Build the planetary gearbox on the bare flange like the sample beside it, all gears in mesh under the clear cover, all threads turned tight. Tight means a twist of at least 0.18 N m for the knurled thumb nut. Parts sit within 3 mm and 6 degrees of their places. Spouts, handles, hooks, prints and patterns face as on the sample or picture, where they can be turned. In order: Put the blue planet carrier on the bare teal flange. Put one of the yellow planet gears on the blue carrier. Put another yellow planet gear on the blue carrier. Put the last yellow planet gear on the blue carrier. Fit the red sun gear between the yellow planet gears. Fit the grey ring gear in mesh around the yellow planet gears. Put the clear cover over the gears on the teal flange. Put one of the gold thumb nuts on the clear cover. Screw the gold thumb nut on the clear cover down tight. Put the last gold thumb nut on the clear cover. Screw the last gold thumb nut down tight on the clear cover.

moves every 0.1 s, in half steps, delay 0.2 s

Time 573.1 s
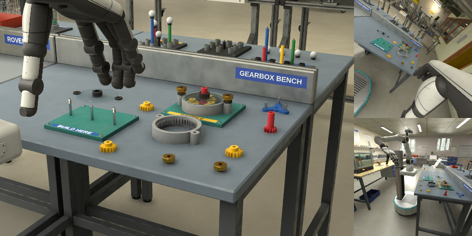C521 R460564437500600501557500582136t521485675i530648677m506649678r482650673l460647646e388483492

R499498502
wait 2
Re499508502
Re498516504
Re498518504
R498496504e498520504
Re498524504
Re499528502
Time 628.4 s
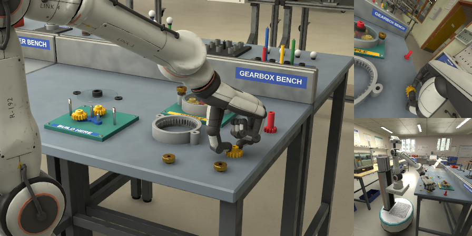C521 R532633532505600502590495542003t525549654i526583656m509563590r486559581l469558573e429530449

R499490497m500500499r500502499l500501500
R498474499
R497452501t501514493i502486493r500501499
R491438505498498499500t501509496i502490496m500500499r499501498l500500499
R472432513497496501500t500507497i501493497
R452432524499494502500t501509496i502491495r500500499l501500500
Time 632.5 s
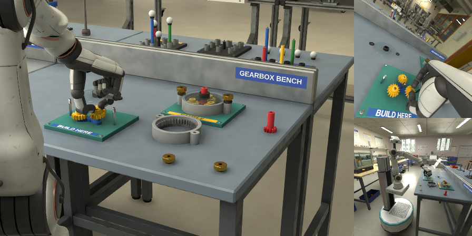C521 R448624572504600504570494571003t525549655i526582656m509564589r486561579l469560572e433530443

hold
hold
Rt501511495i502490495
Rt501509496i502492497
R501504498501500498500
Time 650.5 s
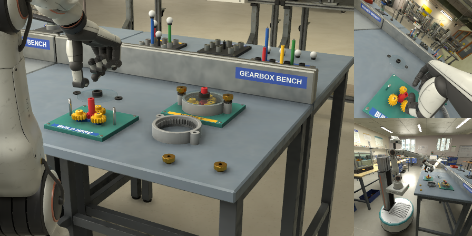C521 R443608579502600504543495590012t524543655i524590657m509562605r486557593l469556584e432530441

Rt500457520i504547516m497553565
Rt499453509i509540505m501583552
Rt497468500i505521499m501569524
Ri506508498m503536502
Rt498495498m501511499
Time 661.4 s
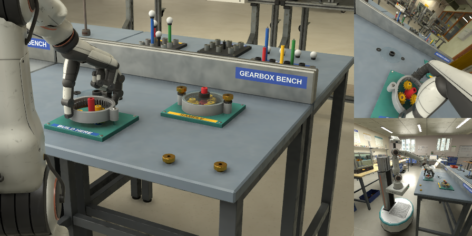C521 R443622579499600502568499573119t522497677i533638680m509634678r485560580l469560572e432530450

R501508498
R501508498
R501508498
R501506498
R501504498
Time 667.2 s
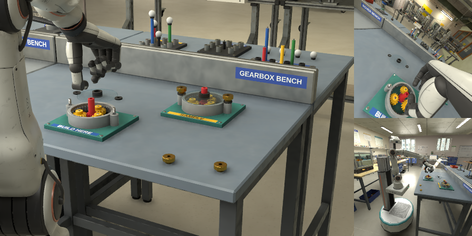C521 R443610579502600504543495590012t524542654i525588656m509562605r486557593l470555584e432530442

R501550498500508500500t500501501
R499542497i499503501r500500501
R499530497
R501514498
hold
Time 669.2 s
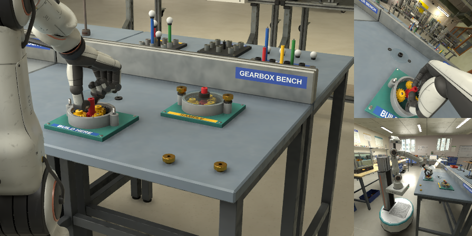C521 R443624579502600505548495588004t525547655i525583657m509562605r486557594l469555585e432530445

Ri502491495m500500495r500500496l501501496
Rt501510496i501490496m500500495r500500496l501501496
Rr500500496
Rm500500496r500501496l500501497
Ri502490495m500500496r500501496l500501497
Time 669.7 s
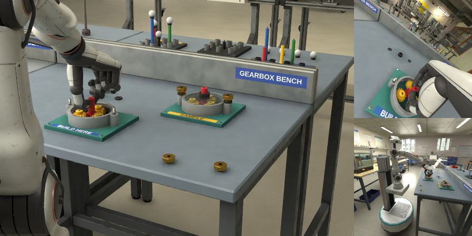C521 R443624579502600504548495588000t525550654i526582656m509561597r486557587l470557578e432530445

hold
R501498498500506500500m500501496r500501496l500501497
R501498498500518500500
R501500498500526500500
R501500498500528500500m500502498r499502498l500501499
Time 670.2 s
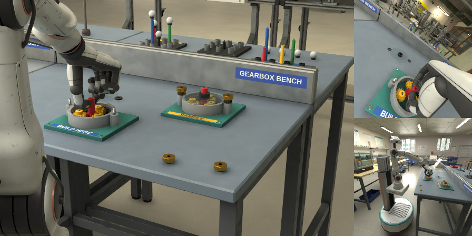C521 R443624579502600504550495587000t525550654i526582656m509561592r486558582l470558574e432530445

R501500498500526500500
R501498498500526500500
R501498498500528500500
R501500498498528499500
R501500498498520499500
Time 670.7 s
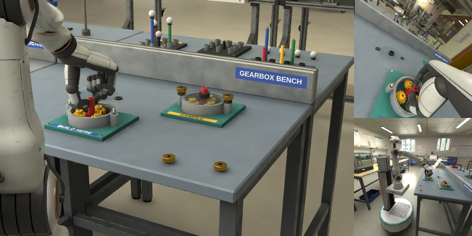C521 R443623579503600504570495571002t525550654i526582656m509564589r486560580l469560572e432530450

hold
R501498498500502500500
hold
hold
Rr500501500
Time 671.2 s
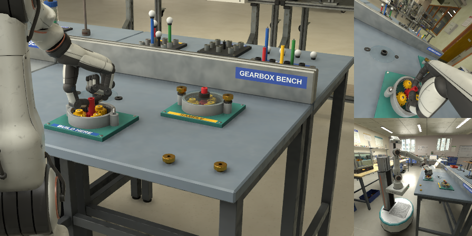C521 R443624579504600503580495560002t525550654i526582656m509564589r486560580l469560572e432530454

R501500498t501505498i501495498
Rt500499500i500500501r500499500
Ri500501500r500499500
R501498498t500498500i500502500
Rt500498500i500502499
Rt500497500i499503500
Rt500496500i499505500m500498507r500498503l500500503
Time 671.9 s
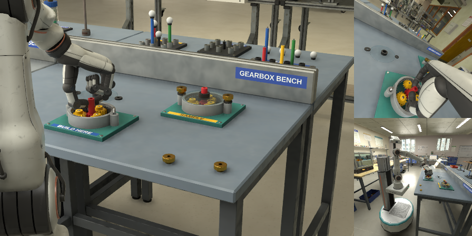C521 R443624579504600503580495560005t525548654i526584656m509564589r486560580l469560572e432530454

Rm500499508r500498509l501497507
Rm500500508r500500507l502495506
R501494498t500498500i500502500m500500508r500499505l501497506
R501480498t499494500i499506500m499499507r500500503l500500504
R501466503i499506500m499500503r500500503l500501504
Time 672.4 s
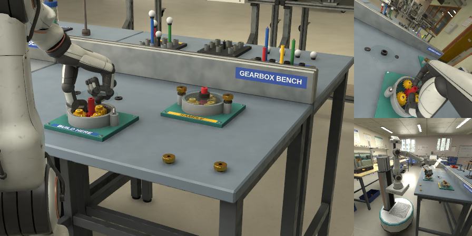C521 R443624579504600503580495560011t524544654i525589656m509563598r486558587l470556579e432530454

R500462524500504500500m500500503r500500503l501500503
R496466551500506500500t500498501r500500503
R494480574500508500500r500500503
R493490587500508500500m500500501r500500502l500500501
R493496592500508500500
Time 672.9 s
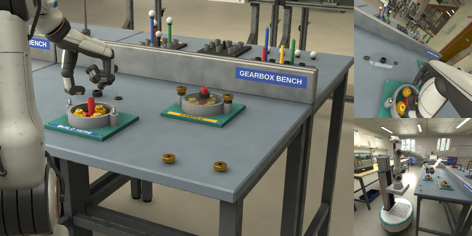C521 R442615587504600503582495557020t524537655i524596656m509562605r486557592l470556584e431530459

R493496592500510500500
R493498592502510501500
R492500593503510499500
R492502589503508499500
R492506584503508499500
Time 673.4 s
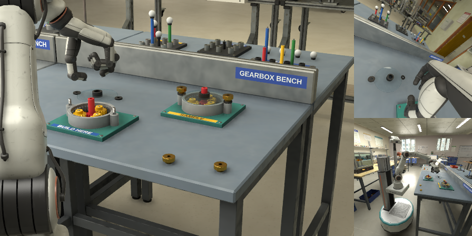C521 R440615613504600501587496549021t524537655i524596656m509562605r486557594l470556585e427536486

R495510573503508499500
R496516557502506501500
R497520536504504502500
R498520519
R499510506
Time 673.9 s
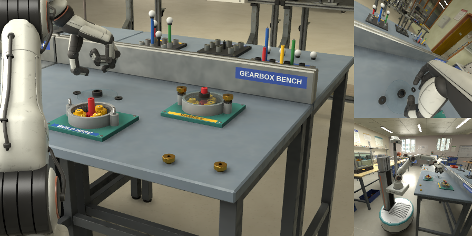C521 R438619633505600500590496543021t524537655i524596656m509562605r486557594l470556585e423551509

hold
hold
hold
hold
hold
R500498496
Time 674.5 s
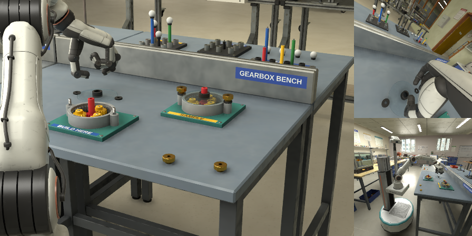C521 R438621635504600502590495543021t524537655i524596656m509562605r486557594l470556585e423553512

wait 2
R501500498
R501514498500502500500
R503532499
R503546499
R503548499
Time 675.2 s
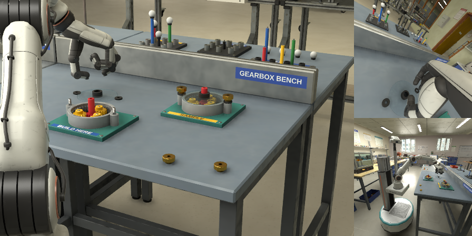C521 R438622635504600502591495542021t524537655i524596656m509562605r486557594l470556585e423553512

R502540496
R501526498501500498500
R499510497
R499502497500500500500
hold
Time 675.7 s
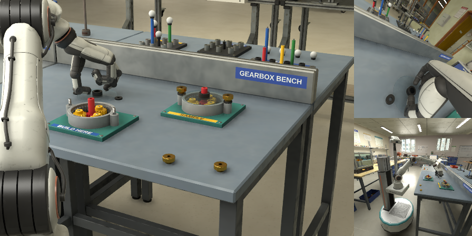C521 R439634635505600502591495542021t524537655i524596656m509562605r486557594l470556585e423554513

hold
Rt500503500i500497500
Rt501505500i501495500
hold
Rt500503500i500495500
Ri500495500
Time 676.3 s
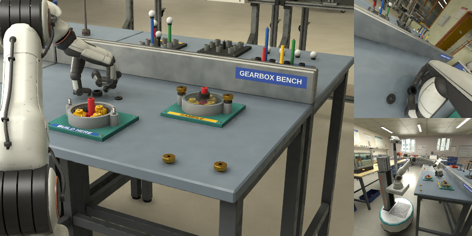C521 R438635635505600502591495542017t524540655i524593657m509562605r486557594l470556585e423555513

Rt500498500i500499500
R502500496t500503497i501495497m500500498r500500498l500500498
Rt501511495i502489494m500499495r500500496l501500496
R499502497t502516493i503484492r500500496
R499502497m500500495r500500496l501501496
Rt502516494i503484493m500500495r500500496l501501496
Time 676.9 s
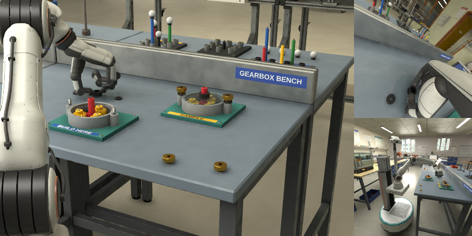C521 R439635635505600502591495542011t524542654i525588655m509562603r486557592l470556583e423554513

Rr500500496
Rm500500496r500501496l500501497
R501504498m500500496r499501496l500501497
hold
Rm500501496r499501496l500501497
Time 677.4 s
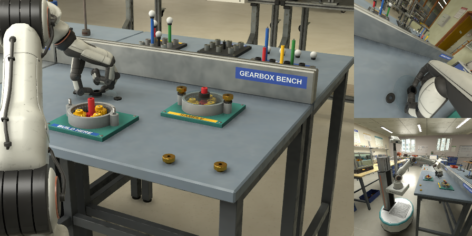C521 R438635635505600502591495542010t525543654i525588656m509561596r486557585l470557577e423554513

hold
hold
R500490496m500502498r500502499l500501499
R500476496
R502452496
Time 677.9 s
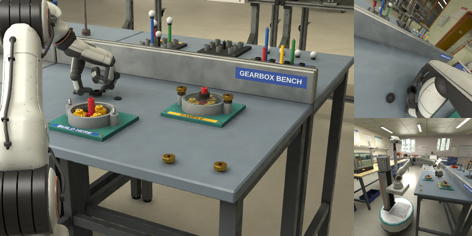C521 R438635635505600502591495542011t525543654i525588656m509563590r486559580l469559573e423555513

R502436492500502500500
R503422479
R503418464500504500500
R506426439500504500500
R506448419500504500500
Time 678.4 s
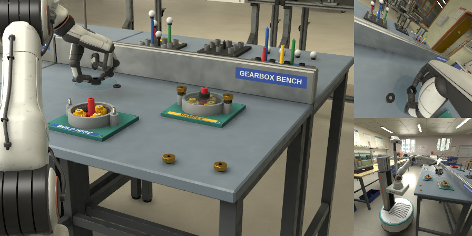C521 R439622633505600502591495541012t525543654i525587656m509564589r486560580l469560573e423552511

R510468408500504500500
R510486401497504501500
R509496399497504501500
R507498398497504501500
R507500400496504498500
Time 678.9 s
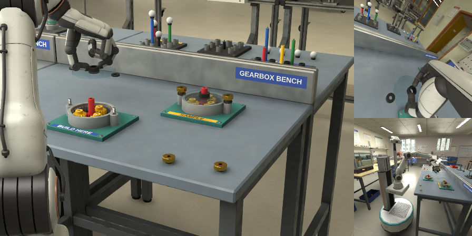C521 R441610612505600503593495538012t525543654i525587656m509564589r486560580l469560573e426538490

R508502402496504498500
R507506413497504501500
R507508428497504501500
R507512446
R505514465496502500500
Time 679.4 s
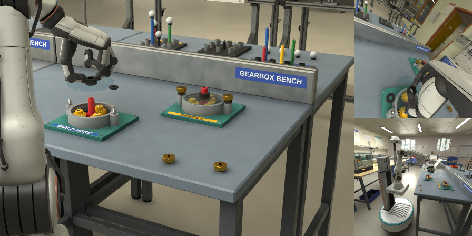C521 R443610586505600503594494535012t525543654i525587656m509564589r486560580l469560573e429531467

R502510481
hold
hold
hold
hold
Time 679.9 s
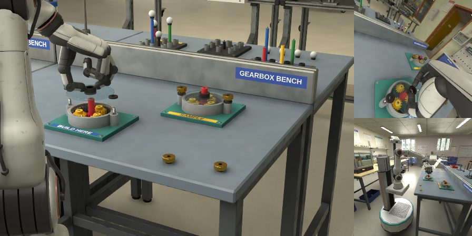C521 R443613578505600501594495533012t525543654i525587656m509564589r486560580l469560573e430530461

hold
R503500499
hold
hold
hold
R501500498
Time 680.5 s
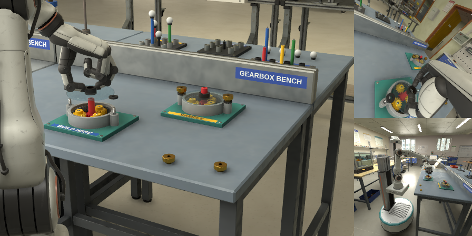C521 R443613578505600501594495533012t525543654i525587656m509564589r486560580l469560573e430530461

R501502498503500499500
R501506498t500516493i503484492r500501499
R501506498
R500506500502500501500
R500506500
R501506498503500499500
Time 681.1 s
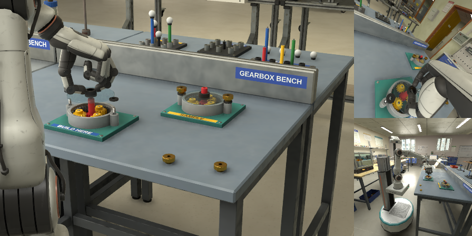C521 R443614578505600502594494533012t525543654i525588656m509564589r486561579l469560572e430530461

R501508498
R501508498
R501506498
R501506498
R501508498
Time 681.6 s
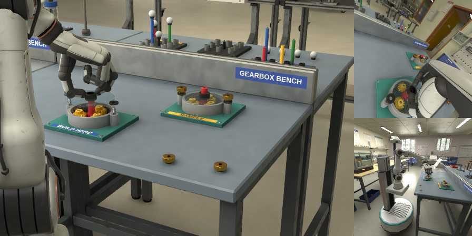C521 R443617578506600503594494533012t525543654i525588656m509564589r486561579l469560572e430530461

R501508498
R501508498
R501508498
R502508496
R502508496
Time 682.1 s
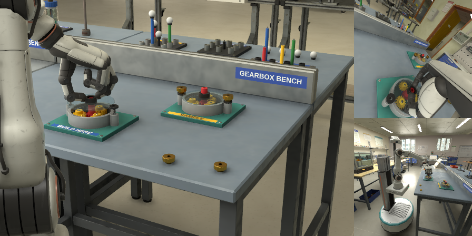C521 R443620578506600503594494533012t525543654i525588656m509564589r486561579l469560572e430530462

R501508498
R501508498
R501508498
R501508498
R501508498
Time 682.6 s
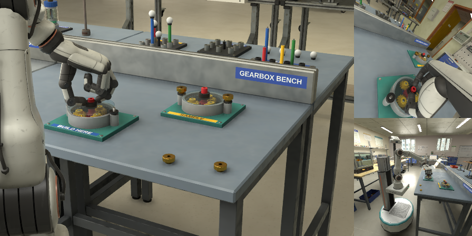C521 R443622578506600503594494533012t525543654i525588656m509564589r486561579l469560572e430530462

R501506498
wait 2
Rt500508497i501491496
Rt499500500i500499500
R502498496t500499500i500501500
Rt500498500i500502500
R501498498t500498500i500502500
Rt500497500i500503500
Rt499495500i499506500m500498506r500500504l501497503
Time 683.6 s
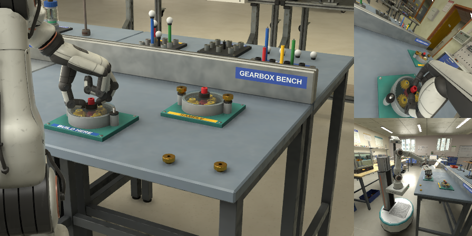C521 R443624578506600503594494533015t524541654i525590656m509564589r486561579l469560572e430530463

Rt499497500i499505500m500497510r500498505l500498504
Rm500498512r500497510l501497508
R501496498m500500509l500499505
R503480497m500500506r500500505
R506462492500502500500t500500501m500500504r500500503l501500502
R523460473499510502500r500500503l501500502
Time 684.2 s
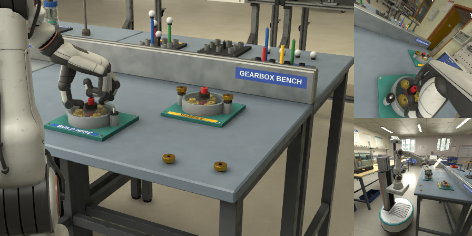C521 R443624578506600503594494533020t523537654i524596656m509562601r486558589l469556580e430530463

R544466452499520502500l501500502
R560480433500526500500r500499502l500500503
R568490424500528500500
R573498417498530499500l500499502
R572500421496530498500
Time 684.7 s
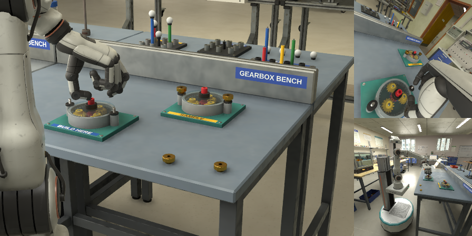C521 R451615569505600503598494521021t524537655i524596656m509562605r486558593l470556583e432530455

R572500421496530498500
R573500419498530499500
R570500420498530499500
R572502416496530498500
R573504419496530498500
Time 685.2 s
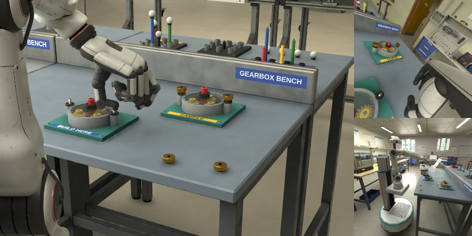C521 R471615547505600501600495494021t524537655i524596656m509562605r486557594l469555585e432530442

R568508424496530498500
R562516432496528498500
R549524446496522498500
R532528464496516498500
R518528480497512497500
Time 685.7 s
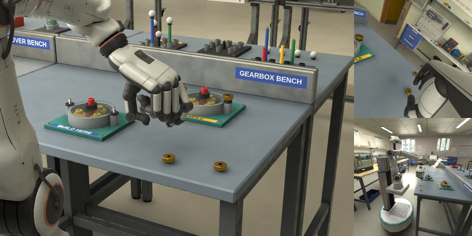C521 R490617525503600499594496465021t524537655i524596656m509562605r486557594l469555585e427531435

R508518493499508497500
hold
hold
hold
R500518500
